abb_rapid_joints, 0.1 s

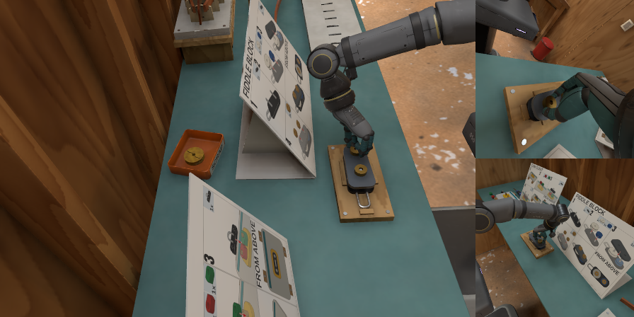R joints -2 44 -9 67 34 95 -135, 495 52 63, 0 0 -100, -57 82 0, 11, tips 13 22 104, 13 57 105, 5 36 61. Torso joints 463. Base. Camera 677 622 724, 10 -65 -76, -99 -2 -12
MoveAbsJ [-2.1,43.9,-8.9,67.3,33.7,95.1,-135.2], vmax, fine, tool0;
g_MoveTo 11.5;
Set_thumb [12.7,22.3,104.2];
Set_index [12.9,56.6,105.2];
Set_middle [5.4,36.2,61.1];
Set_torso [462.7];
Set_base [0.0,0.0,0.0];

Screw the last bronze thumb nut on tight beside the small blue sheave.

MoveAbsJ [-1.8,41.4,-9.6,71.7,36.2,91.0,-131.4], vmax, fine, tool0;
g_MoveTo 0.0;
Set_thumb [13.6,33.5,101.4];
Set_index [14.5,42.9,101.3];
Set_middle [5.4,36.2,58.9];
Set_base [-0.2,-0.2,0.0];
